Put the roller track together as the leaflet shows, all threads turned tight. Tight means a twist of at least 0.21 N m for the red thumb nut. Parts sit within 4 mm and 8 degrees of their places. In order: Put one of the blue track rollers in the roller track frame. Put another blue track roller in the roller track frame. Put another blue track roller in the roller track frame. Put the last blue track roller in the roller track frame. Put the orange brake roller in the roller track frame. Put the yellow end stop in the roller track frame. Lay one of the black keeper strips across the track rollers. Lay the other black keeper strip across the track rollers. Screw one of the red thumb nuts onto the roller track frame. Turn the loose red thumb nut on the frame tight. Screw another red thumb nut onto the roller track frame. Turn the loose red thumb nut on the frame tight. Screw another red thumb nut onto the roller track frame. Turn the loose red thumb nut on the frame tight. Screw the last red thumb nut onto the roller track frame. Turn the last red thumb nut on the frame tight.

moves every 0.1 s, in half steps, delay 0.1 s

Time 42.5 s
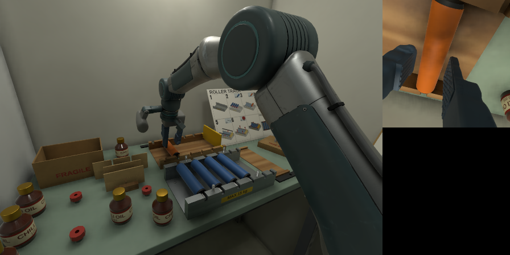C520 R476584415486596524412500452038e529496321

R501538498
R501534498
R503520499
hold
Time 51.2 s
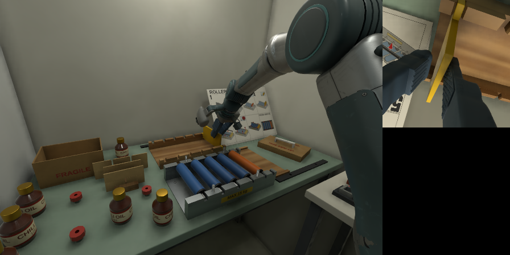C520 R528579437476586544412500453020e555489322

R504506500
hold
R501500498
R501500498501500498480
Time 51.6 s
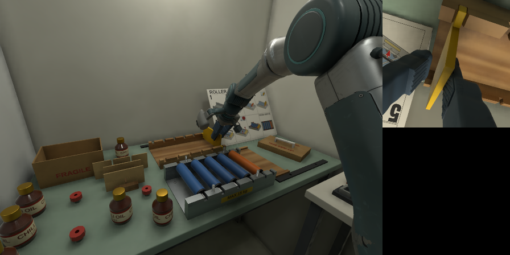C520 R529581438476586544412500453020e555490322

hold
R499500497500500500500
hold
hold
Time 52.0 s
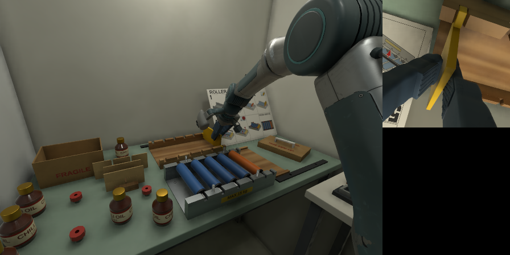C520 R529581438476586544412500453007e555490322

hold
R502468497
R504436493
R514420475
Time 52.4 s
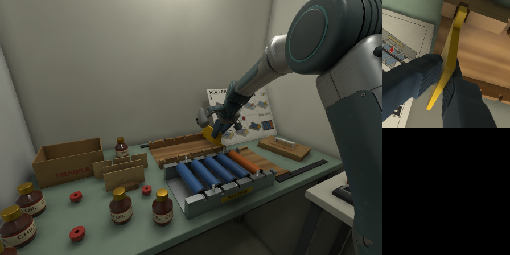C520 R529574437476586544412500453007e556488320

R525430457
R541450433
R553476415
R561494406
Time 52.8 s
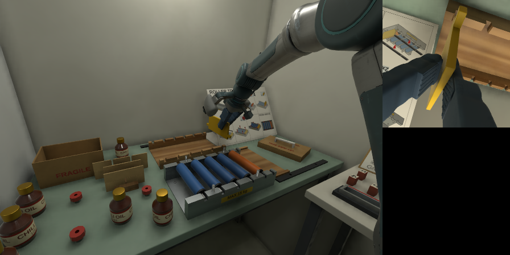C520 R537563424476586545412500453007e560479305

R560504403
R560510403
R562510404
R562510404498502499500
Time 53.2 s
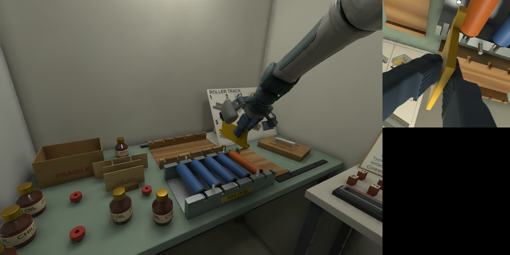C520 R551564403476586545412500453007e564472287

R560514408
R547522423
R534528443
R520522470
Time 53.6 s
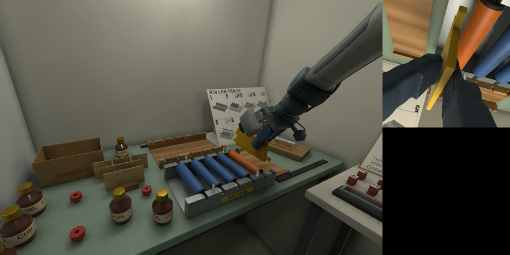C520 R561568387476586545412500453007e565469275

hold
hold
hold
R498512499
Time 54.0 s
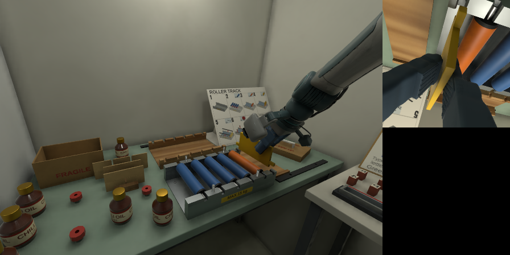C520 R562569386477587544412500453007e565469275

R498522499501500503500
R498526499
R501526498
R501526498
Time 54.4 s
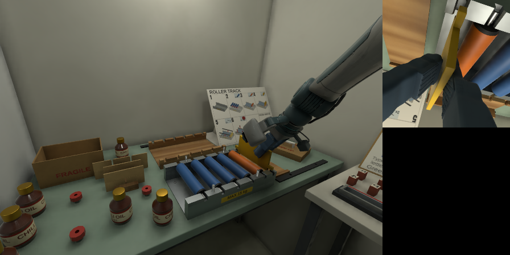C520 R562574386476586544412499453007e566470278

R499526497
R499516497
hold
hold
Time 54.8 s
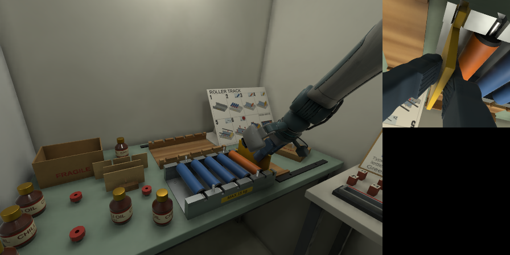C520 R562577386476586545412499453007e566470279

R499504497500500500513
R498502496
hold
hold
hold
